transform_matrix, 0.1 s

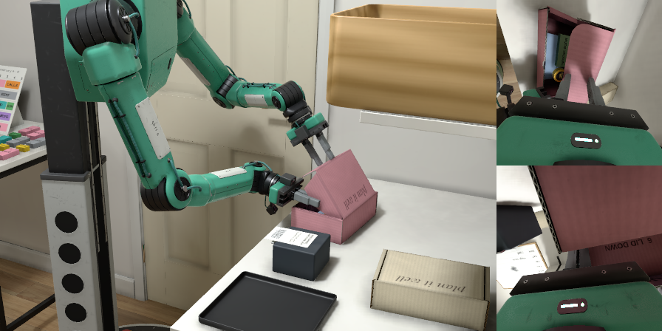R 556 6 103, 89 -44 -13, 45 89 5, 3. L 573 129 186, 55 -21 -81, 75 -31 59, 33. Base. Camera 547 -1505 749, -11 93 -34, 99 12 1
right matrix: -0.093 0.449 0.889 0.556 0.099 0.892 -0.441 0.006 -0.991 0.047 -0.128 0.103; gripper: 0.003
left matrix: 0.376 0.747 0.547 0.573 0.926 -0.311 -0.212 0.129 0.012 0.587 -0.810 0.186; gripper: 0.033
base: 0.000 0.000 0.000

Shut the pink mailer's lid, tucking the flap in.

right matrix: -0.088 0.431 0.898 0.553 0.111 0.900 -0.421 0.010 -0.990 0.063 -0.127 0.103; gripper: 0.000
left matrix: 0.371 0.745 0.555 0.592 0.929 -0.298 -0.220 0.120 0.002 0.597 -0.802 0.165; gripper: 0.023
base: 0.000 0.000 0.001
